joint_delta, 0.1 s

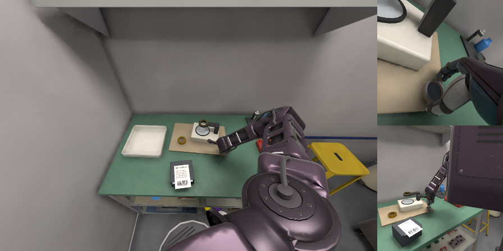R joints 66 68 -124 92 -154 56 -41, 364 -462 34, 0 0 -100, 37 -93 0, 54, tips 13 6 105, 20 72 106, 5 73 106, -9 34 55, -18 32 50. Torso joints 814. Base. Head -33 47. Camera 117 -47 715, 57 -37 -73, -54 -84 0

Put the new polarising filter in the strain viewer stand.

R491493500490496495508480t500511500i500490500m500488500r500500500l501500499 B500500500
